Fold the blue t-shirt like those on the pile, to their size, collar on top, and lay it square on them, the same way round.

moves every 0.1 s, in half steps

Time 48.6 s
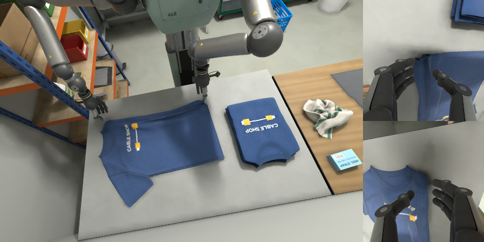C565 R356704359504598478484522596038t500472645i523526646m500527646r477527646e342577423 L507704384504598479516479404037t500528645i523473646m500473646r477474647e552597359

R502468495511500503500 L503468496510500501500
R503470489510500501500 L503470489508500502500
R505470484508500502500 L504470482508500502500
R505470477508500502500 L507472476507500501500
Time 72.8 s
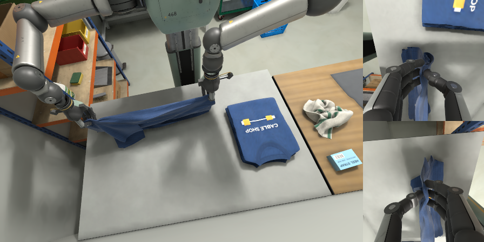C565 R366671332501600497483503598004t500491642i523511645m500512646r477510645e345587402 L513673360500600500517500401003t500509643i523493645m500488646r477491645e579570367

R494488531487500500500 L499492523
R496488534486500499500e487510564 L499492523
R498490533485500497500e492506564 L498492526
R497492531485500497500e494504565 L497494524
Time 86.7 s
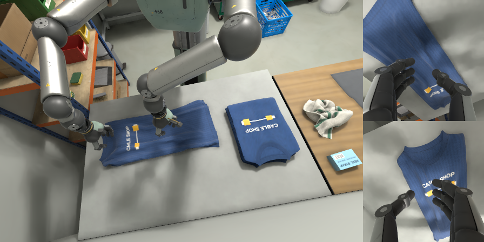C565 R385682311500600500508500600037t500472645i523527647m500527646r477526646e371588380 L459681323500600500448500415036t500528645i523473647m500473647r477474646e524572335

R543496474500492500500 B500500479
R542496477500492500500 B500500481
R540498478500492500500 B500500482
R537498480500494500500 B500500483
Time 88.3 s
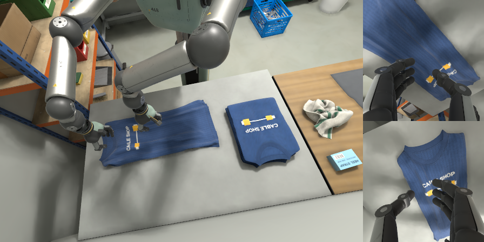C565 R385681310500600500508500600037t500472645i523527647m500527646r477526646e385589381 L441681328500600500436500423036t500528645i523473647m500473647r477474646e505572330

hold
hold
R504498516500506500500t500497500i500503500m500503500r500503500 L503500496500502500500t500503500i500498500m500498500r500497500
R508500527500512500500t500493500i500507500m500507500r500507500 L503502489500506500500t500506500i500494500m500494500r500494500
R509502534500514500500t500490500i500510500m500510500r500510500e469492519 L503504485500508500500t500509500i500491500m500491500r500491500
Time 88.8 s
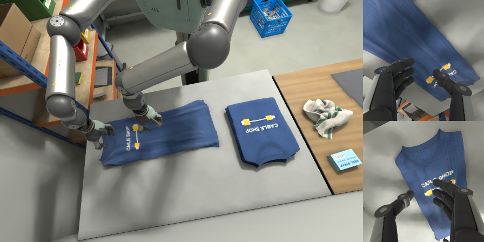C565 R386682313500600500512500599041t500470645i523529647m500529647r477529647e381589383 L441682327500600500434500424040t500530645i523472647m500472647r477472647e505572330

R510502535498516501500t500488500i500511500m500511500r500512500e467488518 L504504482500510500500t500511500i500489500m500489500r500489500
R512502539500518500500t500487500i500512500m500512500r500512500e471488518 L506504481500510500500t500513500i500488500m500488500r500488500
R515502540499520498500t500487500i500512500m500512500r500512500e471486518 L506506481498510501500t500513500i500488500m500488500r500488500
R516504541500520500500t500490500i500509500m500509500r500509500e477488517 L506508481500510500500t500511500i500490500m500490500r500490500
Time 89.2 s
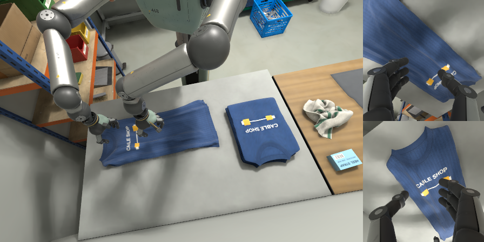C565 R388683320500600500526500597067t500457645i523542647m500542647r477542647e373586388 L442683322500600500429500430065t500542645i523459647m500459647r477459647e506573330

R517506543500522500500e476490515 L504508477500512500500
R518510545500522500500e479494516 L505512479500512500500
R519508544500524500500e481498515 L505510479498512501500
R523508542500526500500m500501500 L505510479499512503500
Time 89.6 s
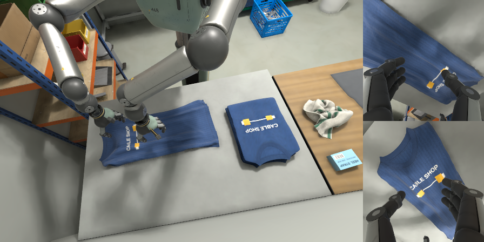C565 R392685330499600500542500591078t500451645i523547647m500547647r477547647e367583393 L443686317500600500423500436077t500548645i523453647m500453647r477453647e505574330

R527510542500526500500 L504514482501514502500
R529512541500526500500 L505516484500514500500
R530512538499526498500 L501514486500514500500
R534514536500526500500 L502514487500514500500
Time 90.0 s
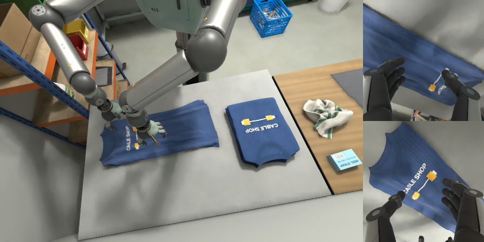C565 R398688338500600499560500580079t500451645i523547647m500547647r477547647e363586396 L443689313500600500416500445078t500549645i523453647m500453647r477453647e504576330

R535514531500526500500 L502516492500514500500
R542514527502526499500 L501516493498516501500
R544514526502526499500 L499518494498516501500e491520500
R550514525499526498500 L499518494500516500500e491524500
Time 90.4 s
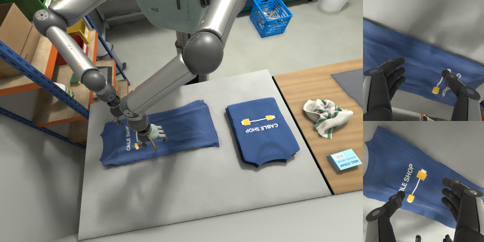C565 R405691344500600500573500569079t500451645i523547647m500547647r477547647e364590396 L443693311500600500411500454078t500549645i523453647m500453647r477453647e502578330

R554516528499526498500 L500520496502516499500e488526502
R555518529500524500500 L501520497499516498500e489528501
R556518527500524500500 L501520497499516498500e488526502
R553518526500524500500e523516483 L501522497500516500500e489526504
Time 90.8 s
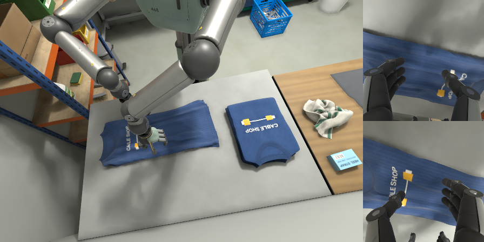C565 R417695349500600500585500553079t500451645i523547647m500547647r477547647e367596394 L443697310501600500406501465078t500549645i523453647m500453647r477453647e500583330

R550520525502522499500e527502478 L499522498500516500500e489528504
R545522521501522497500e524504482 L500522500500514500500e488528502
R543524520499522498500 L500524500500514500500e489530504
R535524518500520500500 L500524500500514500500e492528507
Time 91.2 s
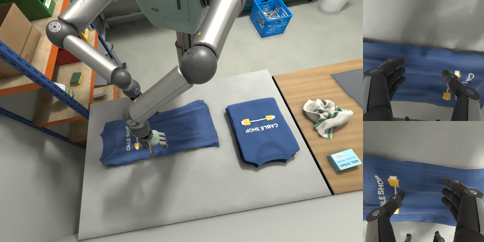C565 R427700354501600500593499537079t500451645i523547647m500547647r477547647e372598390 L442703309501600501403501477078t500549645i523453647m500453647r477453647e499589331

R527524512500518500500 L501524502500510500500e489526506
R521526509499518498500 L501528502500506500500e490528508
R515528506499516498500 L501528502e489524508
R509534504500512500500 L502528504e489524508
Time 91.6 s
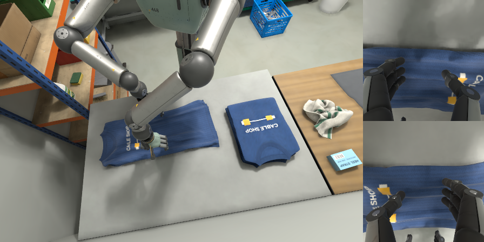C565 R433707356502600500597498522079t500451645i523547647m500547647r477547647e375603389 L442710309502600501401502484078t500549645i523453647m500453647r477453647e498594332

R507538505500508500500 L501526502
R506542503500506500500 L501528502
R505538502500504500500 L501524502
R503526501 L501518502
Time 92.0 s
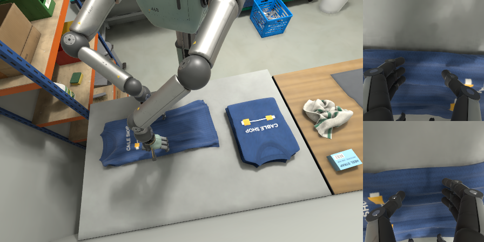C565 R434716357502600500598498517079t500451645i523547647m500547647r477547647e378609389 L442716309502600501401502483078t500549645i523453647m500453647r477453647e496598333

R501518502 L502516504
R501514502 L501514502e497526506
R501514502e503520505 L502516504e497530506
R501514502 L502516504e493524508
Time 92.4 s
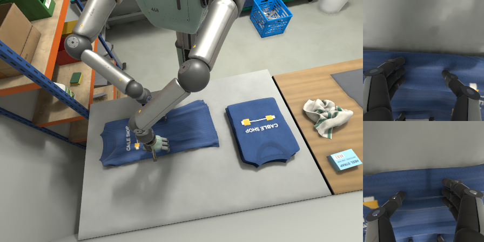C565 R434720357502600500598498517079t500451645i523547647m500547647r477547647e378612390 L442720309502600501401502484078t500549645i523453647m500453647r477453647e496603334

R499514503 L501514502
R499512503 L501514502
R501512502 L501514502
R501508502
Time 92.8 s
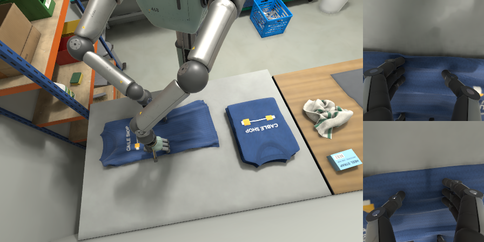C565 R434722357502600500598498517079t500451645i523547647m500547647r477547647e379614390 L442723309502600501401502483078t500548645i523453647m500452647r477452647e494605335

hold
Ri500501500
Lt500502500
Rt500502500i500499500m500498500r500498500 Lt500499500i500501500m500502500r500502500
Rt500505500i500498500 Lt500497500
Rt500510500i500495500m500495500r500495500 Lt500492500i500504500m500504500r500504500
Rt500514500i500493500m500493500r500493500 Lt500487499i500506500m500507500r500507500
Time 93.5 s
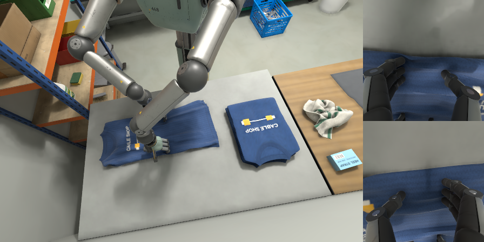C565 R434723357502600500598498517077t500452645i523546647m500547646r477547646e379615391 L442723309502600501401502484077t500547645i523453647m500453646r477453646e494605335

Rt500514500i500493500m500492500r500492500 Lt500486499i500507500m500507500r500508500
Rt500514499i500493500m500492500r500491500 Lt500486499i500507500m500508500r500509500
Rt500512499i500493500m500492500r500491500 Lt500487499i500508500m500510500r500509500
Rt500509499 Lt500491499r500508500
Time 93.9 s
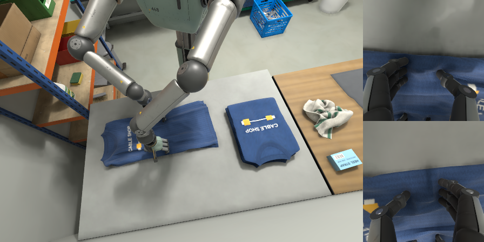C565 R434723357501600500598499517058t500464644i523538647m500539646r477539646e379614390 L442723308502600501401502484059t500535644i523461647m500458646r477459646e494605335

Rt500506500m500495500 Lt500494500i500505500r500507500
Rt500502500i500498500m500497500r500497500 Lt500499500i500502500m500505500r500504500
R501506502t500497501i500501500m500499500r500499500 Lt500504501i500499500m500502500r500502500
Rt500495501i500502500m500501500r500501500 Lt500507501i500498500m500501500r500500501
Rt500495501i500503500 Li500497500r500500501
R499506503t500494500r500502500 Lt500507500
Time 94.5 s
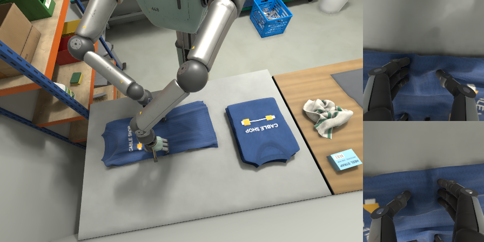C565 R435722357502600500598498517057t500464645i523537647m500538646r477537646e379615390 L442723309502600501401502484057t500535645i523463647m500461646r477461647e494606336

Ri500503500m500502500 Lt500507500
Rt500493501 Lt500507500i500498500r500500499
Rt500496501i500499500m500499501r500500501 Lt500502501i500501500m500502501r500502500
Ri500499500 Lt500498500m500501500r500501500
Rt500499501i500499500m500500501 Lt500492500i500504500m500504500r500504500
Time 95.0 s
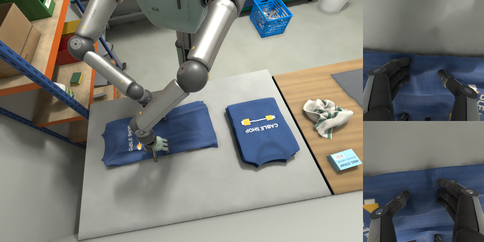C565 R435722357502600500598498517058t500461645i523538647m500537647r477537647e379615390 L442723308502600501401502484061t500539645i523462647m500461646r477461647e494606336

Rt500504500i500498500m500498500r500498500 Lt500488498i500506499m500506499r500506499
Rt500508499i500496499m500496499r500496499 Lt500486498i500507499m500508499r500508499
Rt500513498i500493499m500493499r500493499 Lt500487497i500507499m500509499r500509499
Rt500514497i500493499m500492499r500493499 Lt500489498i500506500m500509500r500509500
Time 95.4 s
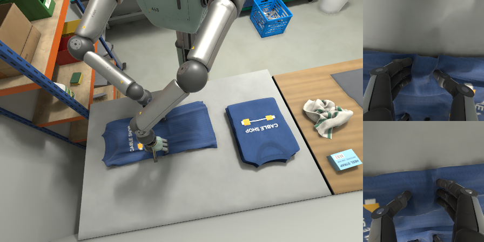C565 R434723357501600500598499517051t500466644i523534646m500535646r477535646e379615390 L442723308502600501401502484045t500528643i523469646m500465646r477466646e494606336

Rt500514498i500494500m500492500r500493500 Lt500491499i500506500m500508500r500508500
Rt500512498i500494500m500492500r500492500 Li500505500m500508500r500507500
Rt500509499i500494500m500492500r500492500 L501506502498500501500i500504500r500507500
L499506503t500499501
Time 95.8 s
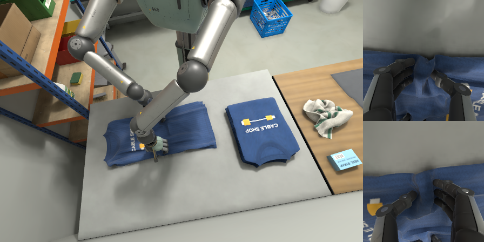C565 R435723357502600500598498517034t500478643i523527646m500529646r477529646e379615390 L443723309502600500401502484035t500522643i523474646m500470646r477471646e494606336

Rt500502501 Lt500501501r500504500
Rt500500501 L499506503m500503500
R496506502501502502500t500496501i500500501m500498500r500498500 Lt500504501i500499500r500502500
Rt500494502i500500501 Lt500505502i500500501m500502501r500502501
Rt500493502r500498501 Lt500502502i500499501m500499501r500500501
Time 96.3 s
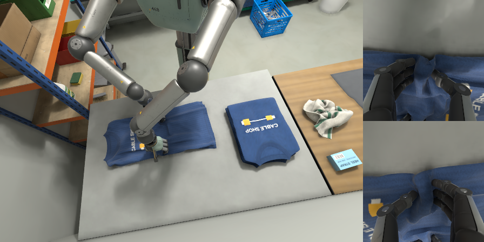C565 R435723357502600500599498517033t500477644i523526646m500527646r477527646e379615391 L443723309502600500401502484036t500524644i523474646m500470646r477471646e494606336

Rt500493503m500497501 Lt500497500i500501500m500502500r500502500
Rt500493502r500497500 Lt500492498i500504499m500504499r500504499
Rt500498501i500498500m500497500r500497500 Lt500489497i500506499m500507499r500507499
Rt500501500i500499500m500498500r500498500 Li500506499
Rt500506499i500496499m500496499r500496499 Lt500491497i500505499m500507499r500507499
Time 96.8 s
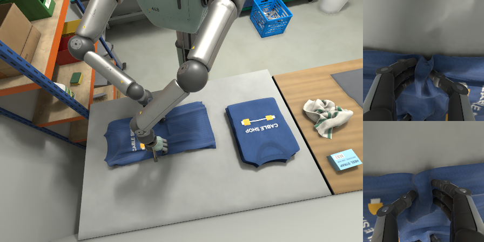C565 R435722357502600500599498517033t500476644i523525646m500526647r477527647e379615390 L443723309502600500401502484027t500517642i523478646m500473646r477473646e494606336

Rt500511497i500494498m500494498r500493498 Lt500494498i500504499r500507499
Rt500512496m500493498 Lt500495498i500504499m500506499r500507499
Rt500510497i500495499m500493499r500493499 Li500504500m500506500
Rt500507498i500496500r500494499 Lt500496500
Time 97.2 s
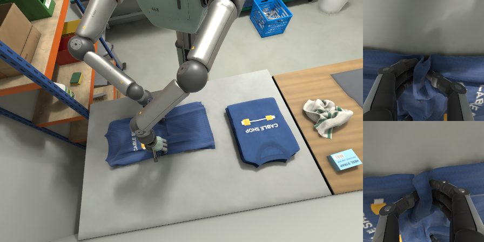C565 R435723356502600500599498517022t500484642i523520645m500523645r477523645e379615391 L442723309502600500401502484019t500513641i523481645m500476645r477477645e494606336

Rt500505499i500496500m500495500 Lt500496500i500503500m500505500r500505500
Ri500496500m500495500r500495500 Li500503500m500505500r500505500
Rt500504499m500495499r500495499 Lt500496499i500504499m500506499r500505499
Rt500504499i500497499m500495499r500495499 Lt500495499m500506499r500506499
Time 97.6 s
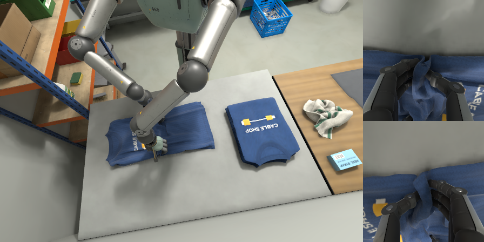C565 R435723357502600500599498517014t500488641i523517645m500519645r477519645e379615391 L443723309502600500401502484015t500511642i523483645m500478646r477479646e494606336

Rt500504499i500497499m500495499r500495499 Li500504499m500506499
hold
Rr500496500 Lt500495499m500506500r500504500
Rt500504500i500498500m500496500r500496500 Li500503500m500506500
Lt500495498m500507499
Rt500504499i500497500m500496499 Lt500495498i500504500r500504500
Rt500505499i500497500m500495499r500495500 Lt500494498m500507499r500504499
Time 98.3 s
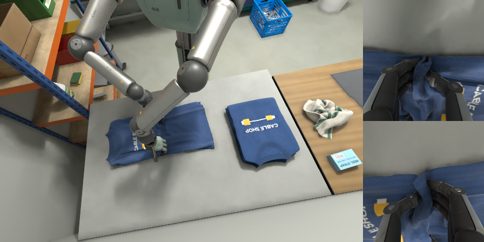C565 R435723357502600500599498517009t500490642i523514645m500517645r477517645e379615391 L442723309502600500401502483011t500509642i523486646m500480646r477483646e494606336

Rt500505498i500496499m500494499r500495499 Li500504499
Li500504499m500506499r500505499
Rt500505498r500494499 Li500505499m500507499
hold
Ri500497500m500494499 Lt500494498
Lt500493497r500504499
Li500504499
Rt500506498i500497499 Lm500507499
Lr500504499
hold
Ri500496499m500494498r500495499
Lr500504499
Rm500493498
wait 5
R495502503 L499502503
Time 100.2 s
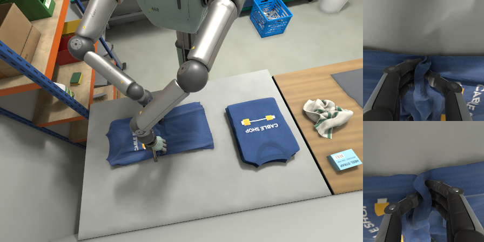C565 R435723357502600500599498517007t500491642i523512645m500516646r477514646e379615390 L442723309502600500401502483008t500508642i523489646m500482646r477486645e494605336

R495490503e503488501 L499490503e499492503
R497474504e504470500 L501474502t500493497r500504499e497474504
R501456502t500506498r500496499e504458498 L502456504i500503499e498460501
R502446504i500497499e499454498 L503446505t500493497i500503499m500506498e502454499
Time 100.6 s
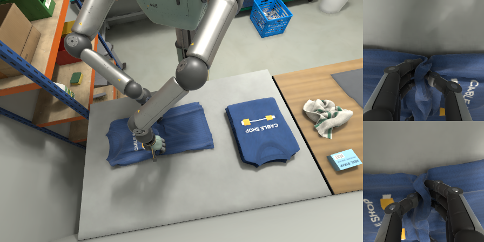C565 R434719357502600500599498517006t500492642i523511645m500515646r477512645e379609391 L442719308502600500401502484006t500508642i523489645m500484646r477487645e494599335

R502450504e499458498 L505450504e500460500
R502460504t500507497i500497499m500493498r500497499e502462499 L504458503i500503499e495466503
R501464502e504462498 L500462500t500493497r500503499e492466507
R500464500e502464499 L500462500e491468505
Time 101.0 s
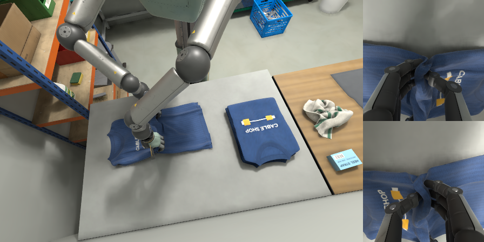C565 R434708357502600500599498517006t500492642i523510645m500515646r477511645e379600390 L442708308502600500401502483006t500508642i523490645m500484646r477487645e495590335

R500462500i500497499e502464499 L502462504e495468503
R501470502r500496499e504468500 L502468504e492472507
R502486504e505482502 Le489488508
hold
